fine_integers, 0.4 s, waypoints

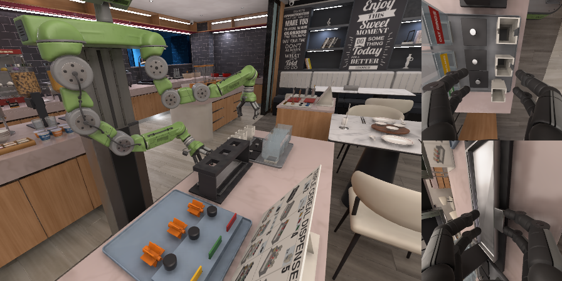R 388 194 51, 77 -1 -64, -64 -1 -77, 42, tips 18 -29 147, 18 30 146, -18 30 147, -18 -29 147. L 438 576 225, 0 0 -100, -100 0 0, 84, tips 18 50 147, 18 -50 147, -18 -50 147, -18 50 147. Base. Camera 868 -533 559, -50 77 -39, 85 53 -3
38829,19381,5139,-17015,16978,-8085,4230,1849,-2864,14661,1842,2966,14624,-1842,2978,14695,-1842,-2872,14661,43834,57575,22513,-22188,22212,-22,8359,1842,4981,14652,1842,-4977,14652,-1842,-4977,14652,-1842,4976,14652,0,0,0

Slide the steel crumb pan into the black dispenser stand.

40591,19388,5397,-15692,15546,-9433,4230,1849,-2863,14664,1842,2921,14618,-1842,2918,14705,-1842,-2868,14666,43853,57599,22500,-22188,22212,-6,8355,1842,5026,14684,1842,-4978,14692,-1842,-4978,14692,-1842,4978,14692,11,-15,-2
